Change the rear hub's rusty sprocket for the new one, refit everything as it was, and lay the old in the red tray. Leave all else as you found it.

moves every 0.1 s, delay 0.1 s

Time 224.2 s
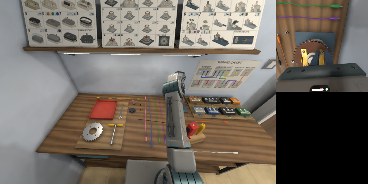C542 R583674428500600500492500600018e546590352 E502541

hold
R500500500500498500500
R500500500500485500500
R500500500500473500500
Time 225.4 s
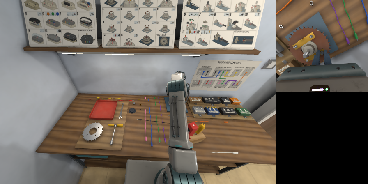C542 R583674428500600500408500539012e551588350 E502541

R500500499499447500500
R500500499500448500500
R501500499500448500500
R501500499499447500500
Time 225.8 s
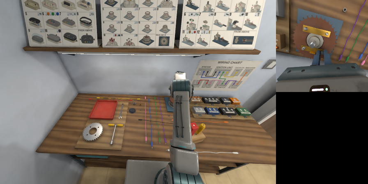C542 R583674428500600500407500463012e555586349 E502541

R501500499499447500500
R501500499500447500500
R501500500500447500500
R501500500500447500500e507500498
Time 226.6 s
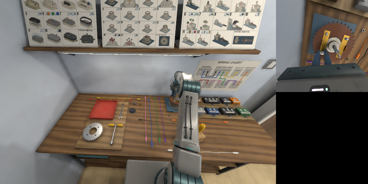C542 R583673428500600500537500407012e563585347 E502541

R501500500500469500500
hold
hold
hold
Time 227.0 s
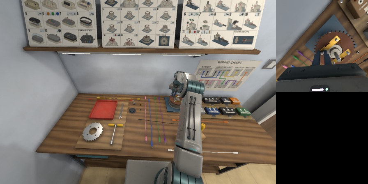C542 R583673427500600500575500434012e566585346 E502541

R501500500500503500510
R501500500500507500506
R501500500500516500500
R501500501500527500500
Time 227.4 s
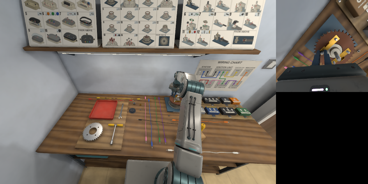C542 R583673427500600500571500430012e566585346 E502541

R501500500500540500500
R499500500500549500500
R499499500500553500500
R499500500500553500500
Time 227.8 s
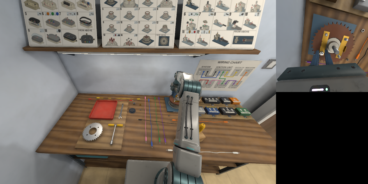C542 R583673428500600500518500402018e563585347 E502541

R500500500500552500500
R500500500500552500500
R500500500500553500500
R500500500500553500500e486503505
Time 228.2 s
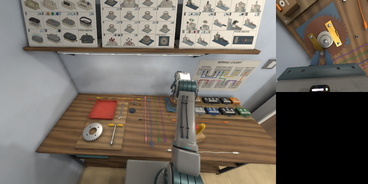C542 R583673428500600500443500418018e559585348 E502541

R500500500500552500500
R500500500500552500500
R500500500500553500500
R501500500500553500500
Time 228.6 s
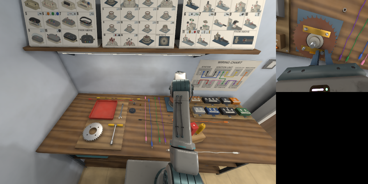C542 R583673428500600501404500472018e554586349 E502541

R500500500500552500500
R500500500500552500500
R500500500500553500500
R500500500500553500500
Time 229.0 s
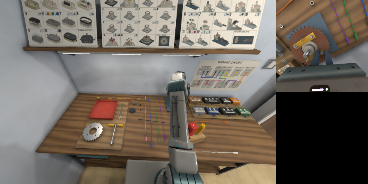C542 R583674428500600501417499556018e551588350 E502541

R500500500500553500500
R500500500500551500500
R500500500500545500500
R500499500500537500500
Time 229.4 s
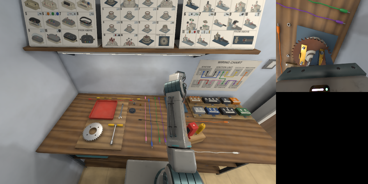C542 R584674428500600500478500598018e547590351 E502541

R500499500500529500500
R500500500500522500482
hold
R500501500500498500500
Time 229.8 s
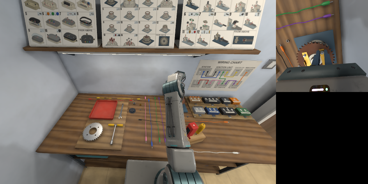C542 R584673428500600500516500599013e546591352 E502541

R500501500500485500500e499500500
R500501500500473500500
R500501500500460500500
R500501500500452500500
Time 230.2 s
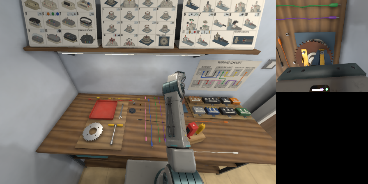C542 R584673428500600500489500599012e546591352 E502541

R500501500500448500500
R500501500499447500500
R500501500499447500500
R500501499499447500500
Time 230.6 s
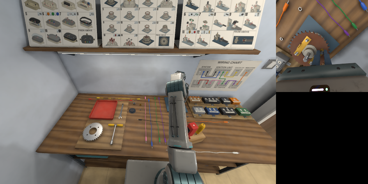C542 R583673428500600500423500564012e549588351 E502541

R500501499500447501500e507498498
R500501499499447501500
R500501499499448500500
R500501499500448500500
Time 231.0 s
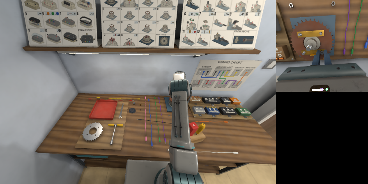C542 R583673428500600500400500491012e553587350 E502541

R500501499500447500500
R501501499500447500500
R501501499499447500500
R501501499499447500500
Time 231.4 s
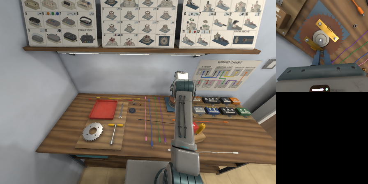C542 R583673428500600500428500430012e557586349 E502541

R501501499500447500500
R501501500500447500500
R501501500500447500500
R501501500500447500500
